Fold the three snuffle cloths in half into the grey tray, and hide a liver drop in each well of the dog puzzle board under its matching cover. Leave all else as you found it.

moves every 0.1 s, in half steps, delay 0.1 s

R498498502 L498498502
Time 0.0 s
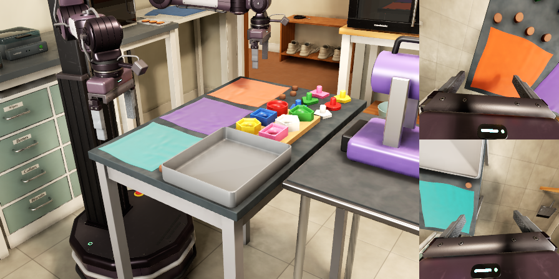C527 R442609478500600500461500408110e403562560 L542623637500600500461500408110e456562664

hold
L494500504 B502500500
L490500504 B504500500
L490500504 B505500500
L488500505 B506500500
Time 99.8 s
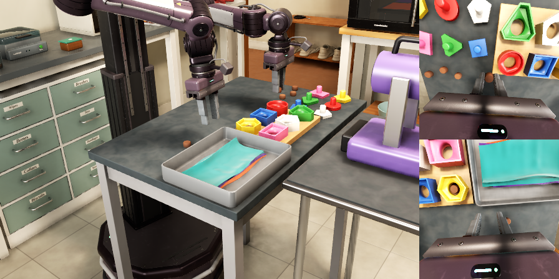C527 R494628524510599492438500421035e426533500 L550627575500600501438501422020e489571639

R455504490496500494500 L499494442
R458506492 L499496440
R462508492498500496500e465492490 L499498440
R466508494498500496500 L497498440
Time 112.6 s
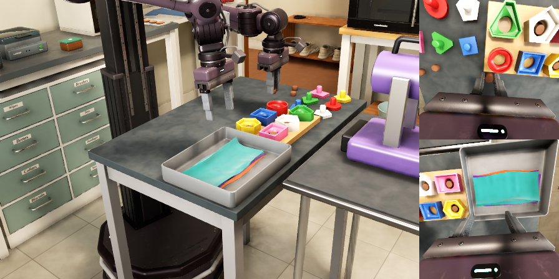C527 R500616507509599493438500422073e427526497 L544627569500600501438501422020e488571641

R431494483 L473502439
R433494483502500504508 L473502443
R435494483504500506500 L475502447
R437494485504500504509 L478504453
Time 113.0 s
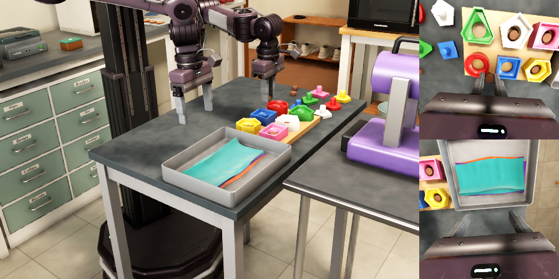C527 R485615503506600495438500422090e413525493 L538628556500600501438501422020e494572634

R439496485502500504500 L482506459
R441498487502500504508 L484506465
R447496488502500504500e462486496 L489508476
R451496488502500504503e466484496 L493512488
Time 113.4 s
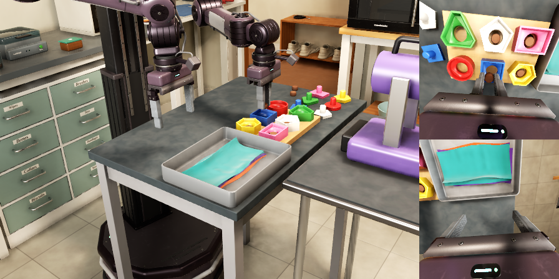C527 R472614500503600498438500422107e402523491 L535629547500600501438501422020e496572628

R455496490 L498512496
R462498492502500502500 L500510502
R468498494502498502500 L500508504
R474498495502500502500 L500508504
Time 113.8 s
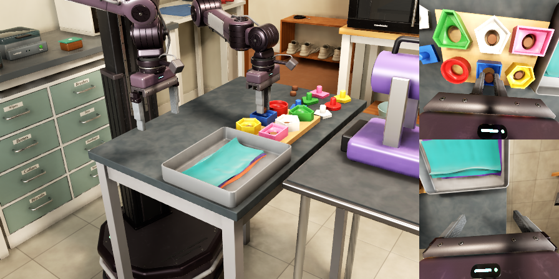C527 R463614497501600499438500421110e394521491 L534632546500600500438500422020e495572626

R486498499 L500504502
R496498502500500502500
hold
hold
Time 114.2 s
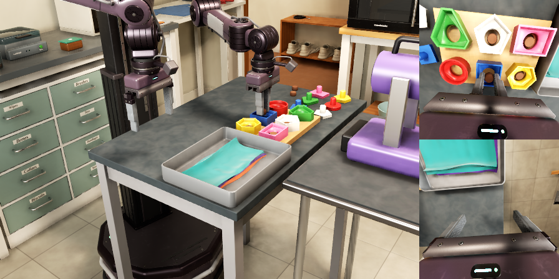C527 R460614496500600500438500421110e391520491 L534633546500600500438500422020e495572625

hold
hold
R502500504 L502500504
R504500504
hold
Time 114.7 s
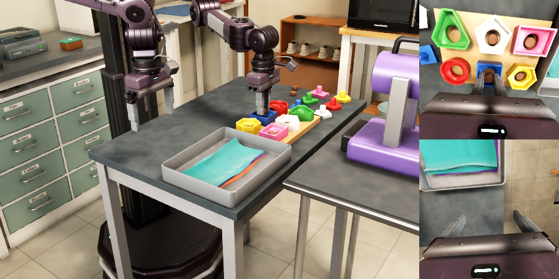C527 R460614496500600500438500421110e391520491 L535633546500600500438500422020e495572626

hold
hold
L498498502498500500509
hold
hold
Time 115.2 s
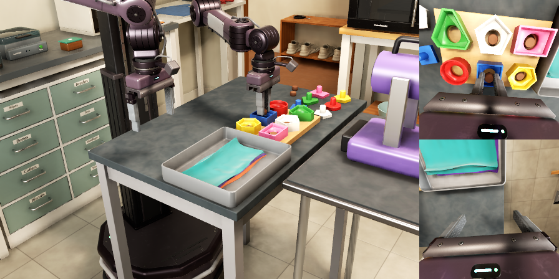C527 R461614496500600500438500422110e392520491 L534633546500600500438500422020e494572626

hold
hold
hold
L502490508
L507482514
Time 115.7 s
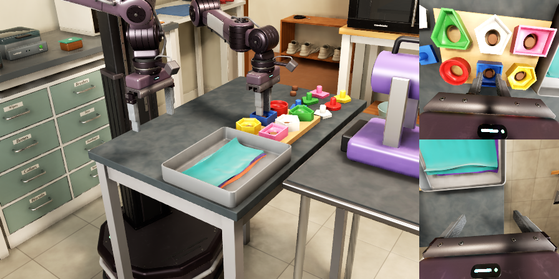C527 R461614496500600500438500422110e392520491 L534633546500600500438500422029e494572626

L511482522
L515486529
L518490537
L520492543
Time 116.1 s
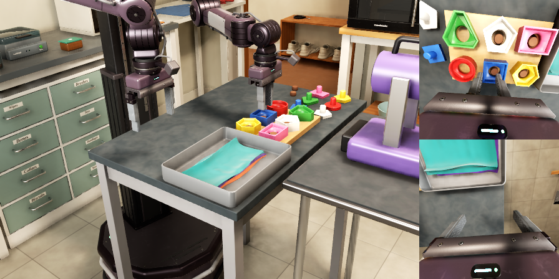C527 R461614496500600500438500421110e392520491 L537629550500600500438500422029e494572629

L524494549
L526496551502500500503
L527496555
L529496559
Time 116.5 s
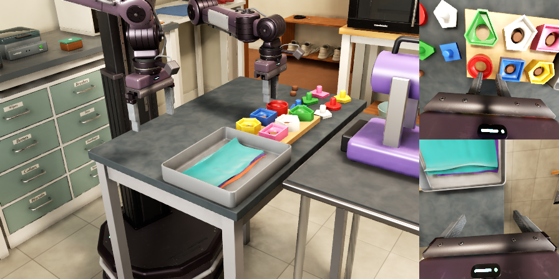C527 R461614497500600500438500422110e392520491 L542628560500600500438500422029e492572634

L531498561
L531498561
L531498563
L533500563500500500500
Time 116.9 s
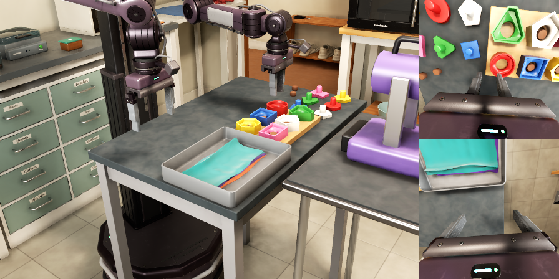C527 R461614497500600500438500422110e392520491 L549628573500600500438500422032e488572638

L531502563500500500503
L531502563
L531502561
L531504559
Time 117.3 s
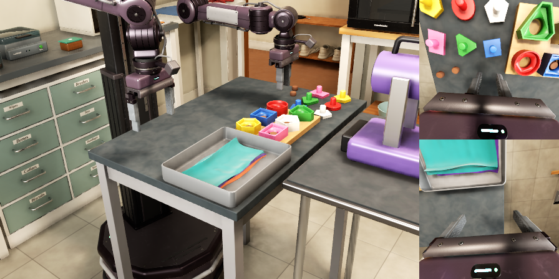C527 R461614497500600500438500422110e392520491 L556628586500600500438500422036e483571638

L529506555
L526506551
L522506547
L520506543
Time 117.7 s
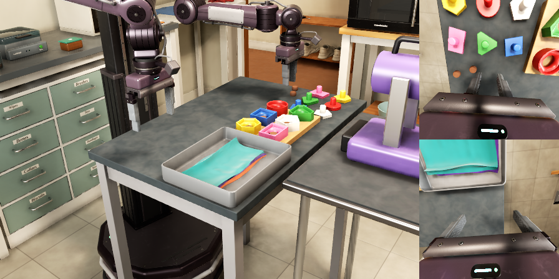C527 R461614497500600500438500421110e392520491 L563629598500600500438500422035e481571636

L520510537
L515514531
L511518524
L507522516
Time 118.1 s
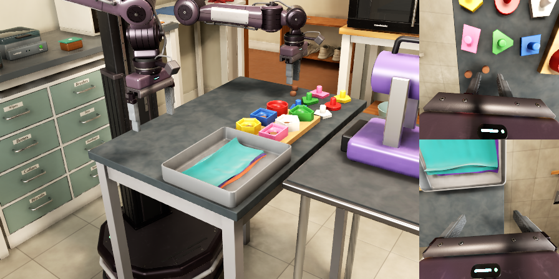C527 R461614497500600500438500421110e392520491 L567632606500600500438500422035e481571633

L502524508
L500526502
L498526502
L498524502
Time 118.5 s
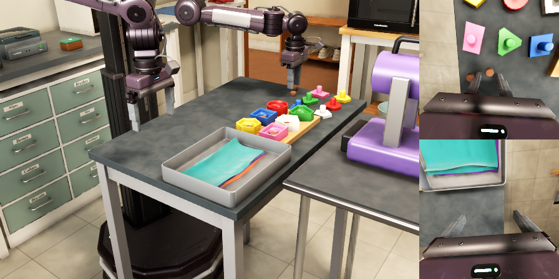C527 R461614497500600500438500422110e392520491 L568637608500600500438500422035e482571632

L498522502
L500518502500500500500
L500512500
L500508500
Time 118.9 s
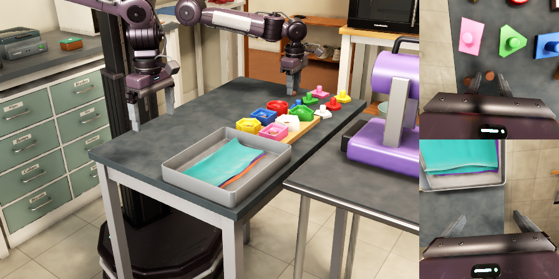C527 R461614497500600500438500421110e392520491 L568643608500600500438500422035e482571631

hold
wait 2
L498500502500500500497
L498500502500500500496
hold
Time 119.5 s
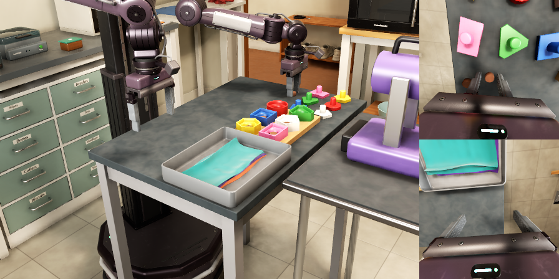C527 R461614497500600500438500422110e392520491 L568644608500600500438500422035e482572630

hold
hold
L500498502500500500497
hold
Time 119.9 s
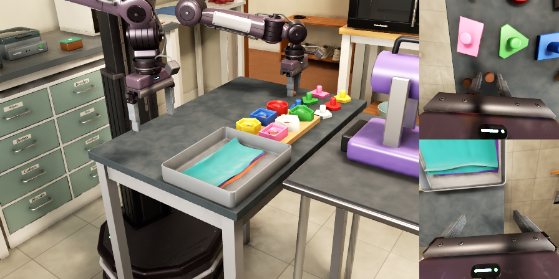C527 R461614497500600500438500422110e392520491 L568644608500600501438500422028e482572630

L500500502500500500497
hold
L500498502500500500497
hold
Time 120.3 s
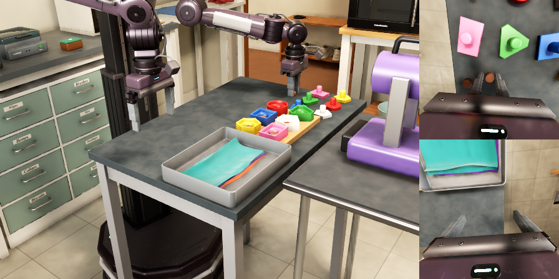C527 R461614497500600500438500422110e392520491 L568644608500600501438500422022e482572630

L498498500500500500497
L498500500
hold
hold
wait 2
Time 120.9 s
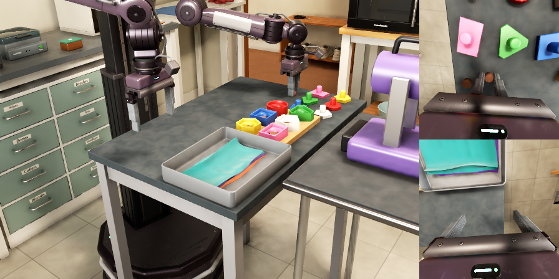C527 R461614497500600500438500422110e392520491 L568644608500600501438500422021e482572631

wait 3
L498486502
L498470502
L500466502
L500468502
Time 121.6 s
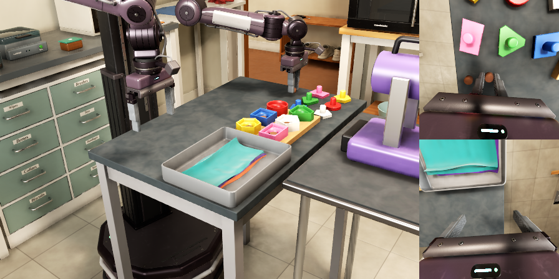C527 R461614497500600500438500422110e392520491 L568640608500600501438500422021e482571631

L500468500
L498472500
L496476496
L494478492
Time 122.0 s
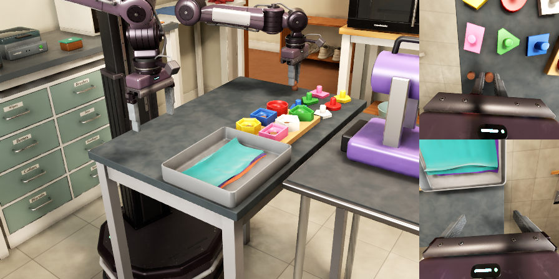C527 R461614497500600500438500421110e392520491 L568633608500600501438500422021e482571633

L489480482
L487482471
L482486463498500500500
L478488457
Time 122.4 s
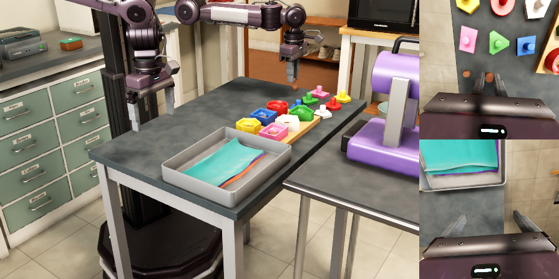C527 R461614497500600500438500422110e392520491 L565629603500600501438500422021e482571635

L476490449
L475490447
L473492443
L473496441
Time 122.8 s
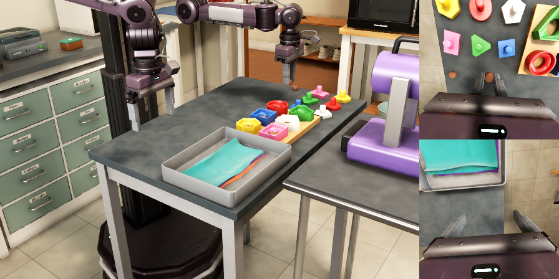C527 R461614497500600500438500422110e392520491 L560627591500600500438500422021e483571637

L473498441
L473500441
L473502443
L473504445
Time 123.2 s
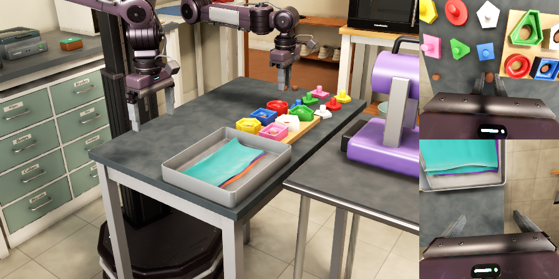C527 R461614497500600500438500421110e392520491 L554627577500600500438500422021e487572637

L476504449
L478504455
L482506461498500498500
L485508469
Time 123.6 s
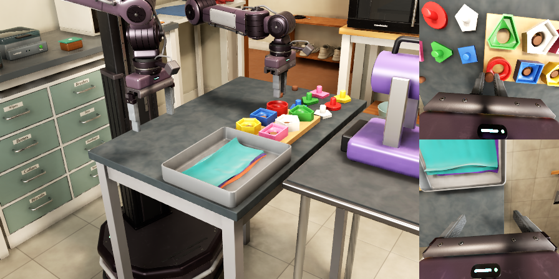C527 R461614497500600500438500422110e392520491 L549628566500600500438500422021e490572635

L489510478
L493512486
L496512496
L498510502
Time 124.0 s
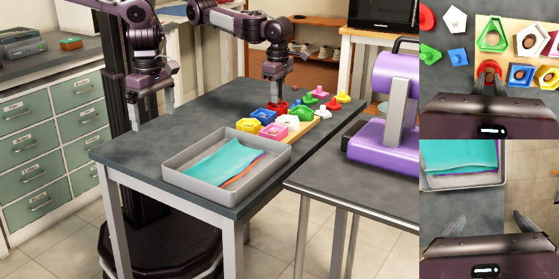C527 R461614497500600500438500422110e392520491 L547631562501600500438500422021e491572633

L500510502
L500508502
hold
hold
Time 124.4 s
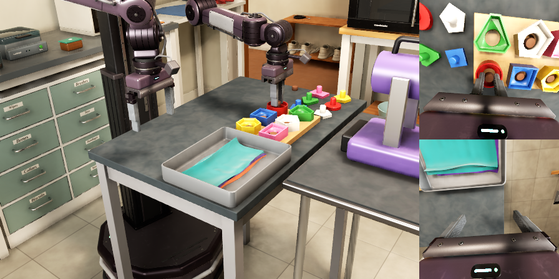C527 R461614497500600500438500422110e392520491 L547633562501600500438500422021e491572632

L498500502
hold
L500500502500500500508
L500498502
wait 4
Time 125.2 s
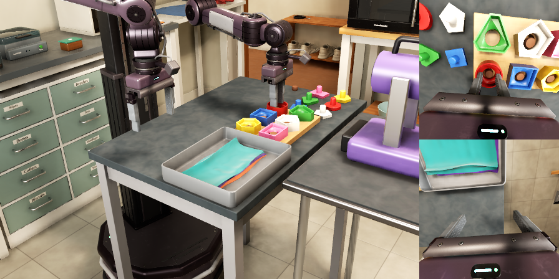C527 R461614497500600500438500422110e392520491 L547633562501600500438500422029e491572632

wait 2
L502490508
L505482514
L507482524
L511484531
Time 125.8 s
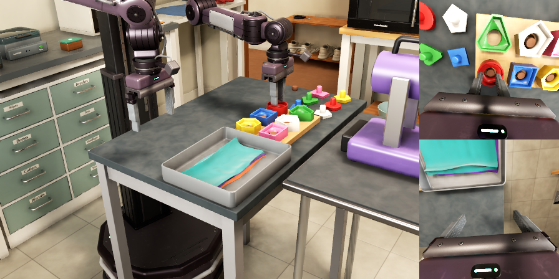C527 R461614496500600500438500421110e392520491 L547631563501600500438500422029e491572633

L516488539
L518492545500500500503
L518494551
L521496555
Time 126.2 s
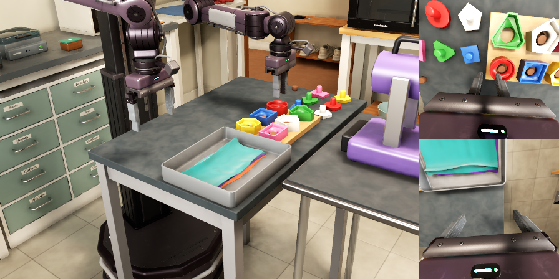C527 R461614497500600500438500421110e392520491 L551629571501600499438500422029e488572636

L523496559
L525496561500500500504
L525498563
L527498565
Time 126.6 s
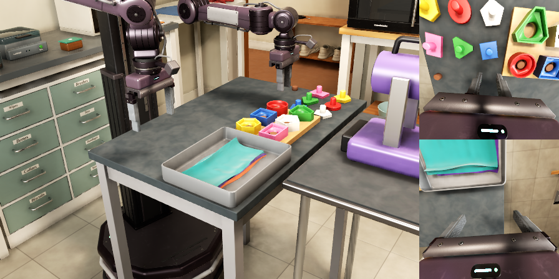C527 R461614497500600500438500422110e392520491 L556628583500600499438500422033e484571638

L525500565
L525502565
L525502565502500500503
L525502563
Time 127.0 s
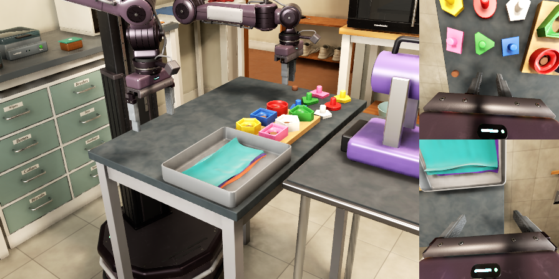C527 R461614497500600500438500422110e392520491 L562628597500600499438500422033e480571636

L523506559
L523506557500500500500
L520506551
L518508547
